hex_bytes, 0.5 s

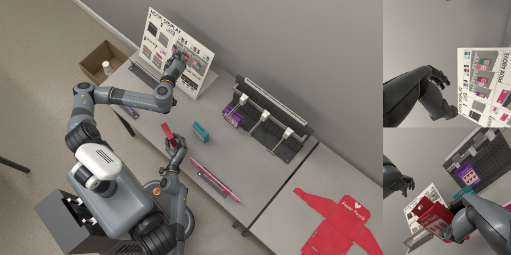R -162 1451 472, -45 17 88, 89 -5 46, 22, tips 16 26 124, 25 64 125, 6 64 124, -13 41 57. L -144 1273 773, -33 50 80, -79 32 -52, 54, tips 17 -12 124, 27 -82 125, 6 -82 125, -13 -40 67. Base. Camera 1584, -5 94 34, 100 5 0

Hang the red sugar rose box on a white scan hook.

8C18D270898880C7E7ED88008008008008008008008008008008008007FE803803800800800704800800800800800800800800800800800800800800800
